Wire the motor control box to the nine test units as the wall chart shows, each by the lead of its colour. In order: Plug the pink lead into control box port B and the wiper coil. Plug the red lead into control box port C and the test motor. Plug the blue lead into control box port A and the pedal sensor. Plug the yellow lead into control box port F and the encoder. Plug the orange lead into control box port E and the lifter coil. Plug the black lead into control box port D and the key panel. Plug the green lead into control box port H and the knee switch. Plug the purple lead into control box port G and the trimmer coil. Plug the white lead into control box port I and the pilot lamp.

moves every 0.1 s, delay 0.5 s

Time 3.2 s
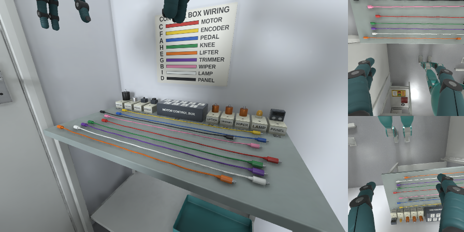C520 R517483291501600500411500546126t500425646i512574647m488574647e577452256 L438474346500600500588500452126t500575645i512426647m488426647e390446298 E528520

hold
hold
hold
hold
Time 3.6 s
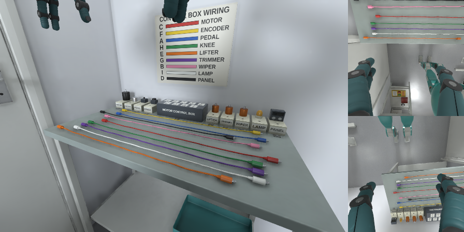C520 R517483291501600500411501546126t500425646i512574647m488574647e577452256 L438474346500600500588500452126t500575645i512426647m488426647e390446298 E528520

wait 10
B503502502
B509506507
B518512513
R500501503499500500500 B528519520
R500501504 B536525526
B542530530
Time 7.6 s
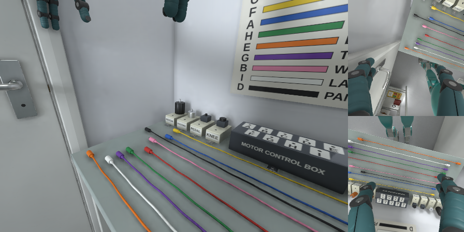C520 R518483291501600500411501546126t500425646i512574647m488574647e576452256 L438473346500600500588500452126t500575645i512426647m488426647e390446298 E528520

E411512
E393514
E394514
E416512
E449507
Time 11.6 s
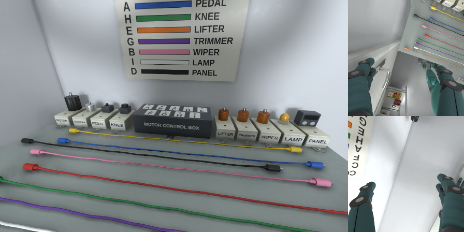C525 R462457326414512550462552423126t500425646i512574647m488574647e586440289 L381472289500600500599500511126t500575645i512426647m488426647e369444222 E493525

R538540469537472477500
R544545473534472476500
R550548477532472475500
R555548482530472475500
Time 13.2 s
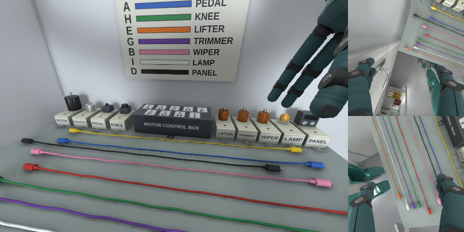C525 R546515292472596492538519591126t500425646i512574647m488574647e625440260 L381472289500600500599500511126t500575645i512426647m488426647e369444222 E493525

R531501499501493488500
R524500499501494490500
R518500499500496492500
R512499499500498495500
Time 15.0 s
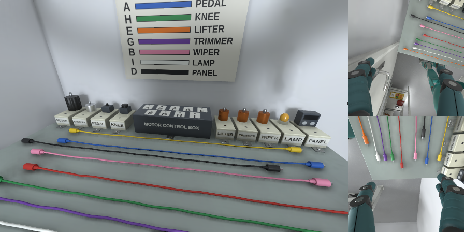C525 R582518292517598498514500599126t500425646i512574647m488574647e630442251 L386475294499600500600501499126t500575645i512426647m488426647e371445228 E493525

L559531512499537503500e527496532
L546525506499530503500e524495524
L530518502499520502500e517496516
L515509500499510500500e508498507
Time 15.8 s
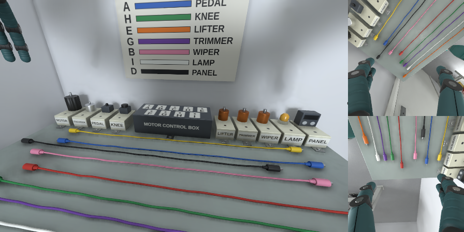C525 R582519291517598498514500599126t500425646i512574647m488574647e630442251 L435503313490599500545505411126t500575645i512426647m488426647e390443258 E493525

R500501502t500507500i500493500m500493500 L497501501500501500500t500492500i500508500m500508500
R501503505t500512500i500488500m500488500 L490501504500502500500t500488500i500512500m500512500
R501507508t500511500i500489500m500489500 L482505508500504501500t500489500i500512500m500512500
R501513511t500509499i500490499m500490499 L475513512499507502500t500491500i500511500m500511500
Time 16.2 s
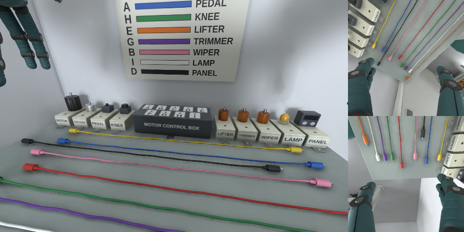C525 R582519291517598498514500599126t500425646i512574647m488574647e630442251 L437505313490600500540504408126t500575645i512426647m488426647e391443258 E493525

R501520512t500507500i500489500m500489500 L469522515499511502500t500493500i500511500m500511500
R502526513t500506500i500489500m500489500 L466532517499515502500t500494500i500511500m500511500
R502530512t500506500i500488500m500488500 L465540517499518503500t500494500i500511500m500511500
R501531511t500506500i500489498m500489498 L467545515498519503500t500494500i500511498m500511498
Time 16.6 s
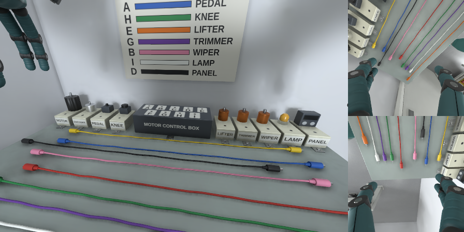C525 R582519292517598498514500599119t500431646i512567647m488567647e630442252 L435505314490600500538504408118t500568646i512433647m488433647e390444258 E493525

R501532510t500507500i500489494m500489494 L470548514498519503500t500493500i500511494m500511494
R501532509t500508500i500488488m500488488e493509514 L473549513499518503500t500492500i500512489m500512489e501521505
R501530507t500509499i500487486m500487486 L476547510499515503500t500491499i500513486m500513486
R501525506t500509495i500489489m500489489 L482541508500510502500t500491495i500511489m500511489
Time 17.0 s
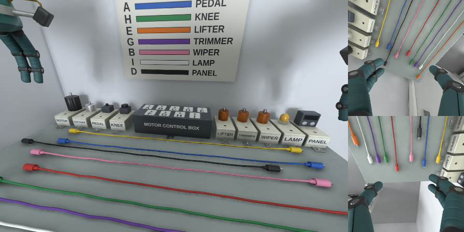C525 R583529298517598497514500599093t500442646i512553647m488553647e627445258 L421516321487599501520503402093t500558646i512448647m488448647e388451258 E493525

R501521504t500509491i500489494m500489494 L488534506500505501500t500491492i500510494m500510494
R500515502t500509489i500490498m500490498 L493525503t500491489i500509498m500509498
R500509501t500512488i500495500m500495500 L496515501t500488487i500506499m500506499
Rt500510492i500495500m500495500 L498507501t500490491i500506500m500506500
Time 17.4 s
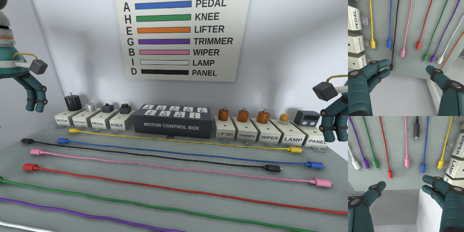C525 R583541302517598497514500599073t500449646i512539641m488539641e625449263 L410534326484599501496501400073t500551646i512461642m488461642e388459259 E493525

Rt500509495i500496500m500496500 Lt500492495i500505500m500505500
R500500500t500506498i500496500m500496500 Lt500494499i500504500m500504500
Rt500506500 Lt500494500
Rt500505500i500500499m500500499 Lt500492500
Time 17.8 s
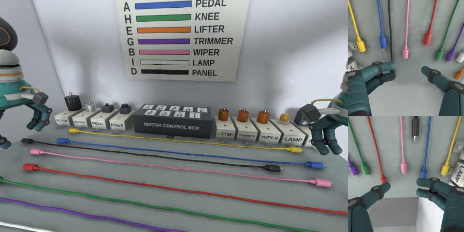C525 R583550304517598497514500599048t500461638i512526631m488526631e623453267 L404549329483598502486499401048t500539639i512474631m488474631e389467261 E493525

Rt500505499i500498499m500498499 Lt500495499i500502499m500502499
Rt500502500i500499500m500499500 L500499499500501500500t500498500i500501500m500501500
Rt500502499i500497500m500497500 Lt500499499i500502499m500502499
Rt500506497i500494498m500494498 L500500500t500495497i500505498m500505498
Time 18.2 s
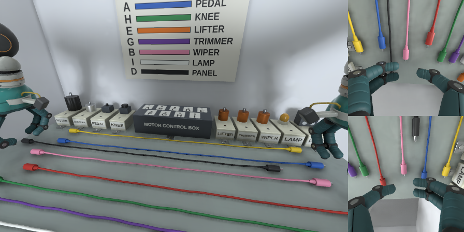C525 R583551304517598498514500599031t500472629i512520631m488520631e623453267 L403551329483598502486500401031t500528630i512480631m488480631e389468262 E493525

Rt500501500i500499500m500499500 Lt500499500i500499500m500499500
Rt500501501i500502501m500502501
hold
hold
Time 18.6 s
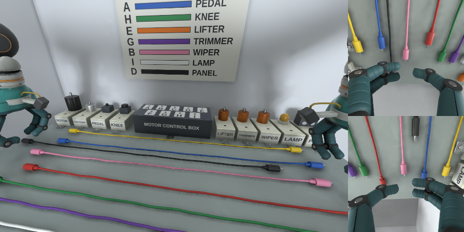C525 R583551304517598498514500599024t500478629i512519630m488519630e623453267 L403551329483598502486500401023t500522629i512482630m488482630e389468261 E493525

hold
R495505500 L504505500
R490512500 L508512500
R486518499 L510518500500501500500
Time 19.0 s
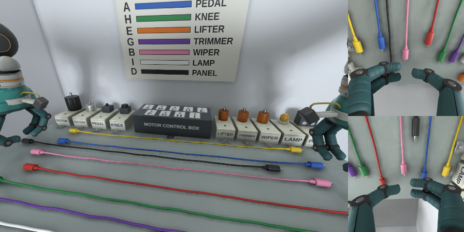C525 R583551304517598498514500599020t500480629i512517630m488517630e623453267 L403551329483598502486500401021t500520629i512482630m488482630e389468261 E493525

R486521499 L510521501
R491520500500499500500 L508519501
R496516500 L504515500
R499509500 L501508500
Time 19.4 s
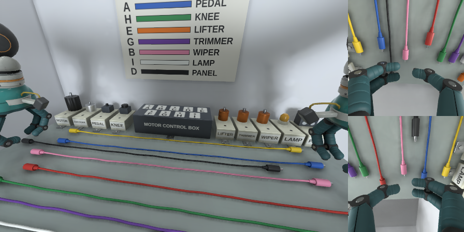C525 R582552304517598498514500599021t500480629i512519631m488519631e623454268 L404552329483598503485500401022t500520629i512481630m488481630e389468262 E493525

L500503500
hold
hold
hold
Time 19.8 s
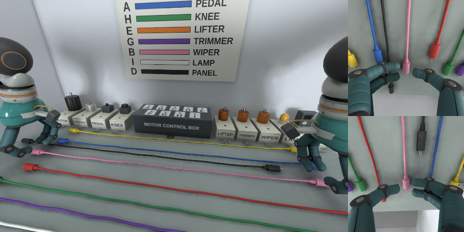C525 R577561304517598497513500599021t500480629i512519631m488519631e618460274 L408561329483598502485500401022t500520629i512481630m488481630e392474264 E493525

R500501499 L500501500
R500503499 L500503500
R500504500 L500504500
R500504501e497499503 L500504500
R500503500 L500504500
R500503500 L500504500
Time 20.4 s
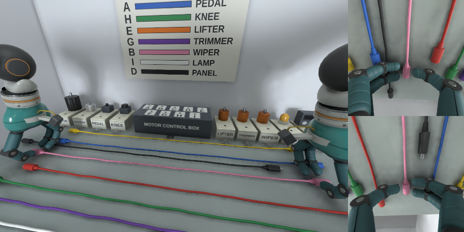C525 R577562304517598498513500599021t500480629i512519631m488519631e618460274 L408562329483598503485500401022t500520629i512481630m488481630e393474264 E493525

R500504500 L500504499
R500499500 L500500499
Li500499502
Ri500501501
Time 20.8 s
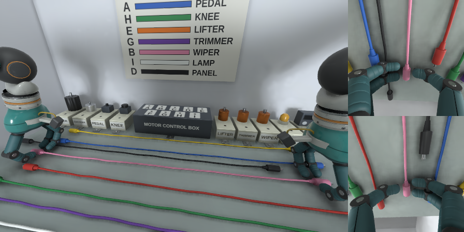C525 R577564304517598498513500599021t500480629i512519631m488519631e617460275 L408563329483598503485500401022t500520629i512481630m488481630e393475264 E493525

L500500500
Li500499502
hold
R500501500
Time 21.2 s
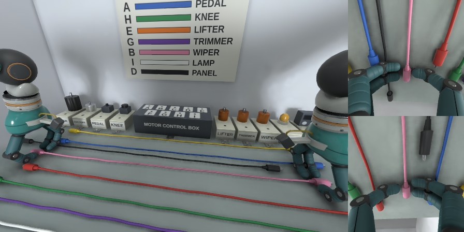C525 R577564303517598498513500599021t500480629i512518630m488519631e617460275 L408564329483598503485500401022t500520629i512481629m488481630e393475264 E493525

R500502500
R500504500
R500505500
R500499500i500501501 L500500500
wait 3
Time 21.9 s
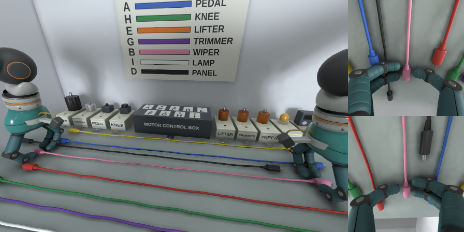C525 R577564304517598498513500599021t500480629i512519630m488519631e617460275 L408564329483598503485500401022t500520629i512481631m488481630e393475264 E493525

Li500498501
hold
R500501500t500505500i500495500m500495500 Lt500495500i500505500m500505500
R499502500 L501501500
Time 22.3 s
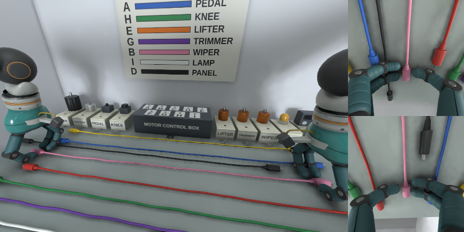C525 R577564304517598498513500599022t500480629i512519630m488519631e617460275 L408563329483598503485500401022t500520629i512481631m488481630e393475264 E493525

R500503499m500495500 L502502500
R500502499t500503500i500496501m500495500 Lt500497500i500505500m500505500
Rt500503500i500496501m500495500 Lt500497500i500505500m500505500
Rt500498500i500496501m500500499 Li500505500
Ri500496501 Lt500502500i500505500m500499500
Ri500496501 Lt500499499i500501500m500502499
Ri500496501 Lt500492495i500505497m500507496
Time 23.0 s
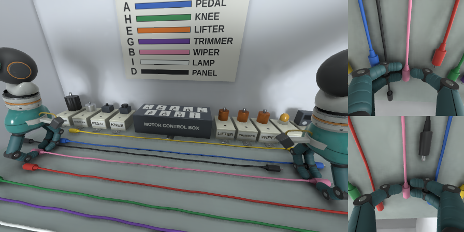C525 R577565304517599498513500599013t500485629i512514630m488514631e617461275 L409564329483598503485500401013t500516629i512486630m488485630e393475264 E493525

Ri500496501 Lt500485490i500509494m500512493
Rt500503499i500499500m500499500 Lt500482488i500513492m500514492
Rt500510495i500496497m500494497 Lt500484490
Rt500516491i500491494m500489494 Lm500514492
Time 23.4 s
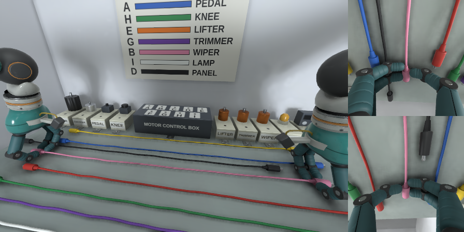C525 R577565304517599498513500599011t500483630i512510630m488513630e617461275 L409564329483598503485500401010t500516630i512490630m488487631e393475264 E493525

R500501499500500500500t500518489i500488493m500486493 Lt500484490m500515492
hold
Rt500515491m500487493
R501501500i500487493
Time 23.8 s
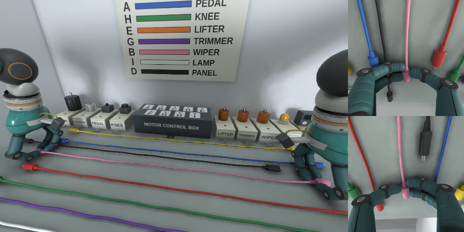C525 R577564304517599498513500599010t500483629i512507630m488514630e617461275 L409564329483598503485500401007t500513628i512491629m488488630e393475264 E493525

Rt500516490m500486492
Ri500486493
hold
R500499500 L500497500
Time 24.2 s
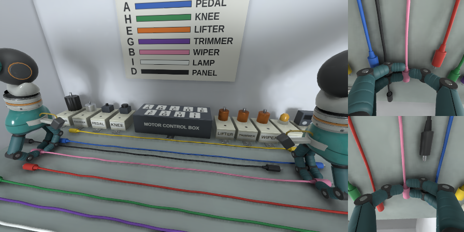C525 R577565303517599498513500599006t500487628i512508629m488513630e617461275 L409564329483598503485500401006t500513629i512491629m488488630e393475264 E493525

R500494500 L501490500500499499500
R501486501498503500500 L503480500498497497500
R501479503492511502500t500512493i500489494m500489495 L506471499495492492500
R500473504486519504500 L510465499492486486500
R498467505482524506500 L516460500490481480500
R495462506481526508500t500513492 L521457502490478477500
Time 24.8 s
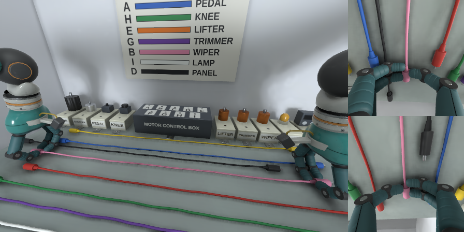C525 R577564303517599498513500599006t500487629i512508630m488513630e618460275 L409563329483598503485500401006t500513629i512491629m488488630e392474264 E493525

R494460506482525510500t500515491i500487493m500487493 L523457503491477474500
R493459505485523511500t500516490i500486492m500486492 L525458503493477473500
R492459504488520512500t500517489i500485491m500485491e504491494 L526460504496477472500
R492460505492516513500 L527462506498477471500
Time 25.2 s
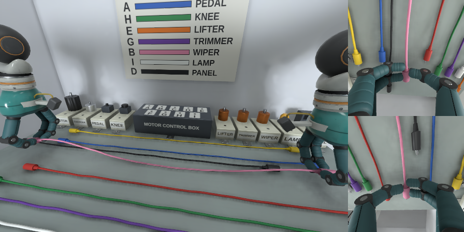C525 R577556304513598485528511595006t500487629i512508631m488512631e618457274 L412552329494600495496495400006t500513629i512491629m488488630e392471264 E493525

R493461505497514514500 L529464507499477471500
R493461506501512516500t500515491i500487492m500487493 L531465508501477471500
R494461508505511517500t500512493i500489494m500489494 L534466510503477471500e480509476
R496462512509511519500t500514491i500487493m500487493 L538470514505477471500e483513478
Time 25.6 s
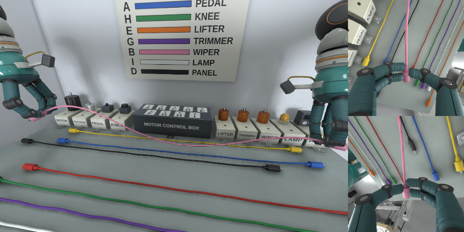C525 R574537306486590459558542570006t500487629i512508631m488512631e619454272 L424531330540591488526476407006t500513629i512491630m488488630e390469262 E493525

R498464517514513520500 L544473518507477472500e488518483
R500472525517516519500 L549480523507476474500e495524490
R503485535521519517500t500516490i500486491m500486492 L552486528508475478500e504525500
R506501541524522513500t500517488i500485490m500485491 L552495531509476484500e512522511
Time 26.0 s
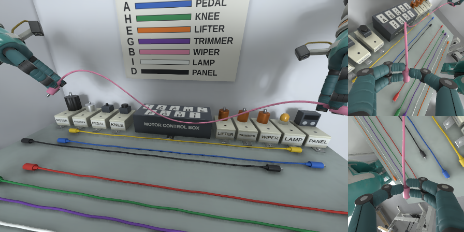C525 R570519309459582462559557557006t500487629i512508631m488512631e624450265 L438514333575566507543460419006t500513629i512491630m488489630e382472253 E493525

R509516540525525508500 L549502532510478492500
R510524535525527503500 L543507531509480498500
R509527529524528499500 L537510528509481503500
R508527524522528497500 L530514527509482507500
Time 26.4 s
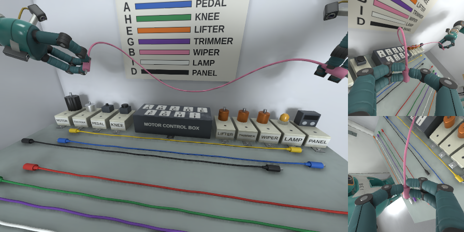C525 R568506317434574486555560558006t500487629i512508631m488512631e630449256 L455503341587535536550449430006t500513629i512491630m488489630e379478249 E493525

R506527520521527495500 L524517525508484509500
R504526517520527493500 L519519524507485511500
R502525514519526492500e493518523 L515521522507485513500
R502524512519526491500 L512521520507486513500
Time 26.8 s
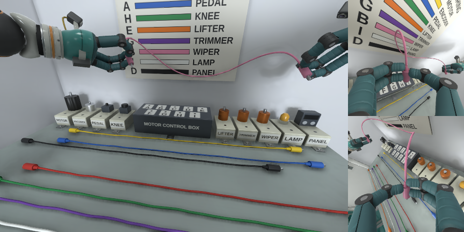C525 R572511336431560541571545554005t500487629i512508631m488512631e635450246 L476503357572516568565449443006t500513629i512491630m488489630e389480261 E493525

R501527510519526490500 L510524518507486514500
R499527509519526489500 L509528516506486516500
R498527508517523490500 L507530514506487516500
R498527506513518492500 L505531511506489514500
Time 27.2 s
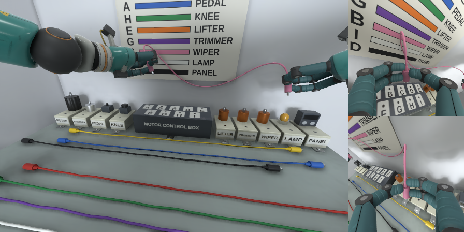C525 R575522346460545580591525532005t500487629i512508631m488512631e634455250 L486510368552516584583465456006t500513629i512491630m488489630e405473273 E493525

R497524504508511495500 L503530507504492510500
R497519502t500515490i500486492m500486492 L502525504
R498511501t500514491i500487492m500487493 L501515502
R499505500t500512493i500489494m500489494 L500507500500500500500
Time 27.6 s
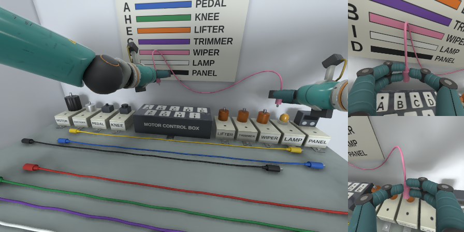C525 R577532351499524597600506500005t500487629i512508631m488512631e626473266 L489521376530516594595487472006t500513629i512491630m488489630e422477279 E493525

hold
R500501500
hold
hold
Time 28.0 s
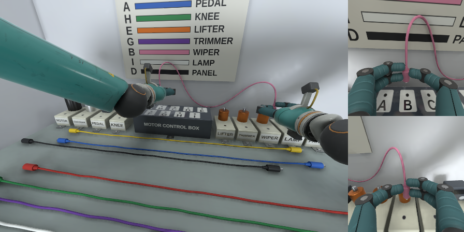C525 R577541353513514598599500487006t500487629i512508631m488512631e620484271 L490533379520514597598500480006t500513629i512491630m488489630e431485280 E493525

R498500497501500500500
R497500494502500500500
R497500493503500500500 L501500498500500502500
R498501493503500500500 L502500496500500504500
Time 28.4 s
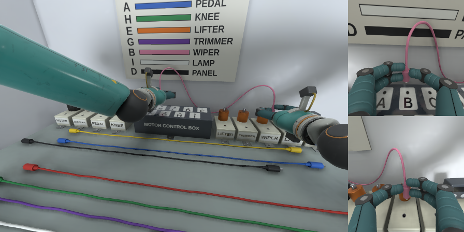C525 R577541353513514598599500487006t500487629i512508631m488512631e620484271 L490534379520514597598500480006t500513629i512491630m488489630e431486280 E493525

R497504492 L502503495
R496506491 L502506496
R497508493 L502510497
R498510496 L501510498
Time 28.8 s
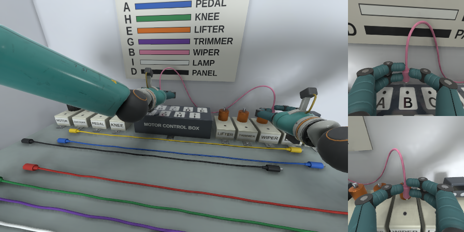C525 R576541351513512598599501487006t500487629i512508631m488512631e620485271 L490534379520514597598500480006t500513629i512491630m488489630e431485280 E493525

R499510498 L500509499
R500507500 L499507500
R500505500 L500506500
R500505500 L500505500
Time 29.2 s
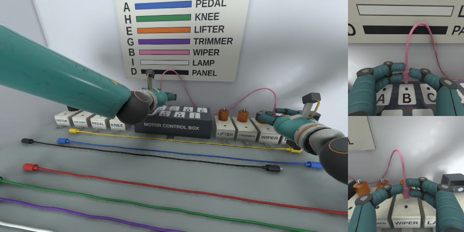C525 R575543348513510599599501487006t500487629i512508631m488512631e619488271 L491535377519515597598503480006t500513629i512491630m488489630e432486280 E493525

R500505500 L500505500
R500506500t500514491i500488492m500488493 L501506500500500500500
Rt500515490i500486491m500486492
Rt500517488i500485490m500485491
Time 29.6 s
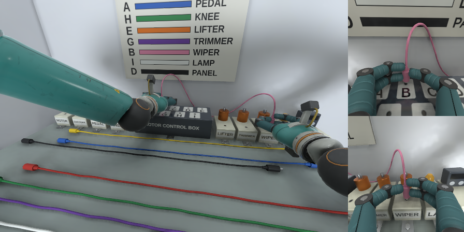C525 R575547347513510599599501487006t500487629i512508631m488512631e618490271 L491539377519514597598503480006t500513629i512491630m488489630e433489279 E493525

R501504500i500484490
hold
R501504500 L500504500
R501507500 L500507500
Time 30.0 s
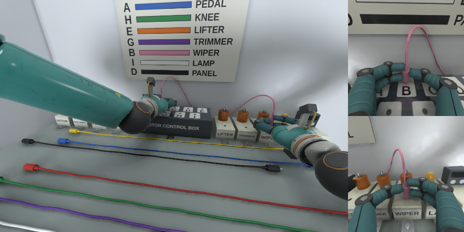C525 R574548347513509599599501487006t500487629i512508631m488512631e618491271 L491540377519514597598503481006t500513629i512491630m488488630e433490279 E493525

R500510500 L500510500
R500512500 L500512500
R501514500 L500514500
R501512500 L501514500
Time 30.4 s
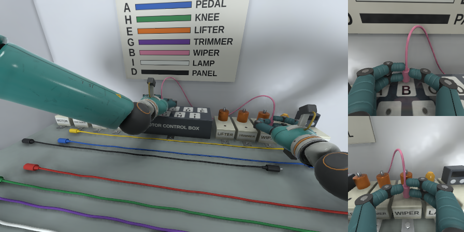C525 R574548347513509599599501487006t500487629i512508631m488512631e618491271 L491540377519514597598503480006t500513629i512491630m488488630e433490279 E493525

L500509500
R500507499 L500506500
R500503499 L500503500
R501501499 L500501500
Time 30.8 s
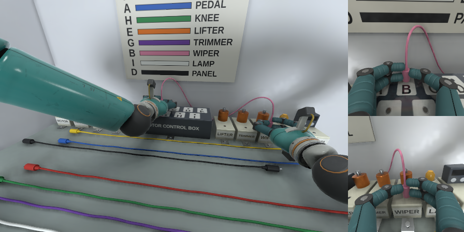C525 R574550348513509599599501487006t500487629i512508631m488512631e617492272 L491542377519514597598504481006t500513629i512491630m488489630e434491279 E493525

R501499499 L500499500
hold
hold
R500500499i500485490m500485491 L500500500t500484489
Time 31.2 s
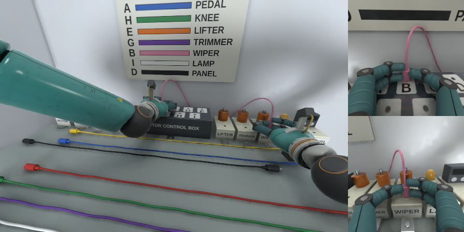C525 R574549348513510599599501487006t500487629i512508631m488512631e617492271 L491542377519514597598504481006t500513629i512491630m488488630e434491279 E493525

R500501499t500512492i500491493m500490494 L500501500t500489492i500508495m500510494
Rt500501497i500502497m500499497 Lt500499498i500498499m500500498
Rt500494500i500510499m500506499 Lt500507501i500491501m500493500
Rt500492500i500511499m500507499 Lt500508502i500490501m500492501
Rt500492501i500511501m500508501 L500502499t500508502i500491501m500492501
R500502495t500496501i500505501m500504501 L499502492t500504500i500496500m500496500
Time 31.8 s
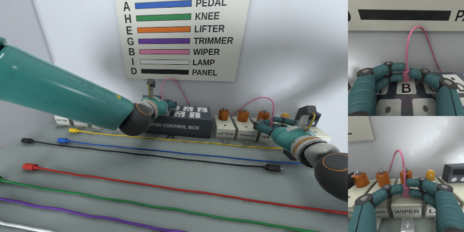C525 R574549347513510599599501487006t500487629i512508631m488512631e618492271 L491541376519514597598504480006t500513629i512491630m488488631e433490279 E493525

R499500489t500499500 L497499484t500500499i500499500m500499500
R498497482t500501500m500499500 L493493475499501500500m500501500
R496494478499499500500i500499500m500499500 L490488467498503500500t500499500
R496490477496492498500 L486485466496507502500
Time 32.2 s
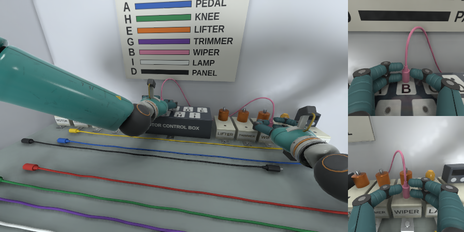C525 R574549347513510599599501487015t500483629i512515630m488516630e618492271 L491541377519514597598504480016t500517629i512485630m488484630e433490279 E493525

R496488478492484497500 L483484469493511503500
R497487482488476495500 L483487474493513503500
R497489486485471494500 L483490478493513503500
R498489487483470494500 L482492480493512504500
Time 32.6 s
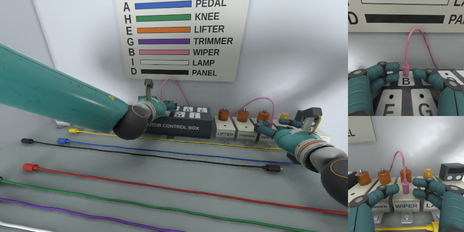C525 R574548341513510599599501487023t500479629i512520631m488520631e620491269 L489539368520515597598503479023t500520629i512481630m488480631e424486278 E493525

R498488486482470493500 L480493481493512504500
R497487485481471493500 L477495480493514505500
R498488485479472493500 L475496480493515506500
R499488485479475493500 L474497481494515507500
